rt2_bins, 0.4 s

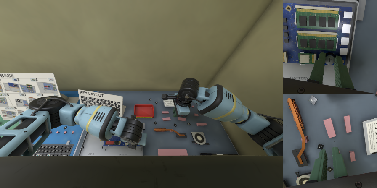R 433 -195 92, 0 0 -100, 100 0 0, 12. L 300 31 24, 5 -1 -100, -17 -98 0, 19. Base. Head 0 50. Camera 171 0 587, 64 0 -77, 0 -100 0

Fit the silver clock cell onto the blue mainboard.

0 128 128 128 128 128 128 226 128 128 126 128 128 126 217 128 128 128 128 128
